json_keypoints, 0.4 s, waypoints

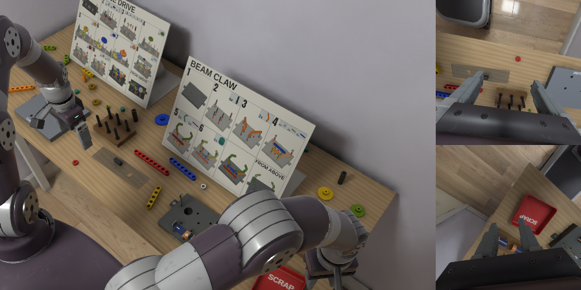R 427 -330 131, 0 0 -100, -73 68 0, 40. L 337 416 138, 0 0 -100, 0 100 0, 94. Base. Camera 15 -377 1029, 48 40 -78, 65 -76 0
{"right": {"points": [427.2, -329.6, 251.4, 448.7, -350.3, 131.4, 404.9, -309.2, 131.5]}, "left": {"points": [337.2, 416.0, 258.2, 337.0, 473.1, 138.2, 337.0, 359.1, 138.2]}, "base": [0.0, 0.0, 0.000]}

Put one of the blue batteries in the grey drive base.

{"right": {"points": [492.6, -264.4, 250.7, 521.7, -272.7, 130.7, 464.3, -254.9, 130.7]}, "left": {"points": [337.4, 415.9, 258.1, 337.1, 473.0, 138.2, 337.1, 359.0, 138.1]}, "base": [0.1, 0.0, 0.000]}
